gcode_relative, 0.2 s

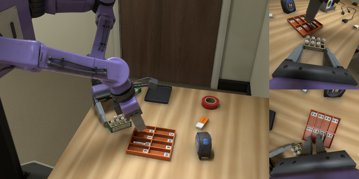R 600 10 862, 28 20 -94, 59 -81 0, 17. L 491 62 821, 63 -56 -54, -66 -75 0, 72. Camera 877 -688 1486, -32 77 -55, 93 38 -1

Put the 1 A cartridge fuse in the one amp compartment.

T1 G91 G1 X-19.2 Y9.2 Z4.8 A4.4 B-4.5 C14.5 S16.9
T2 G91 G1 X0.0 Y0.0 Z0.0 A0.0 B0.0 C0.0 S62.5
